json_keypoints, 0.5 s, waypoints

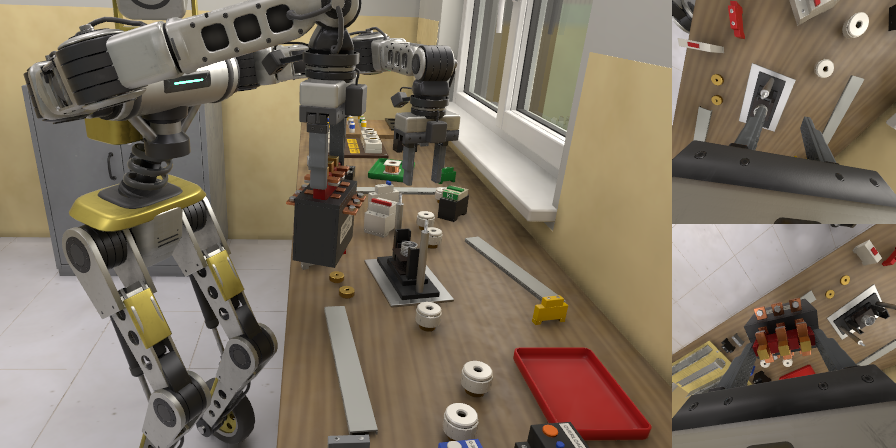R 542 -160 287, 0 0 -100, -31 95 0, 80. L 538 176 190, 0 0 -100, 61 79 0, 50. Base. Camera 920 -742 502, -49 78 -39, 84 54 3
{"right": {"points": [542.1, -159.9, 407.2, 557.5, -207.2, 287.1, 526.5, -112.5, 287.2]}, "left": {"points": [538.0, 175.9, 309.5, 559.4, 203.7, 189.6, 517.0, 148.4, 189.4]}, "base": [0.0, 0.0, 0.000]}

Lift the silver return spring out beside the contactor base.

{"right": {"points": [541.6, -160.0, 409.3, 555.5, -202.3, 289.2, 527.6, -117.2, 289.4]}, "left": {"points": [537.6, 176.0, 309.8, 559.1, 203.8, 189.9, 516.7, 148.5, 189.7]}, "base": [0.0, 0.0, -0.034]}
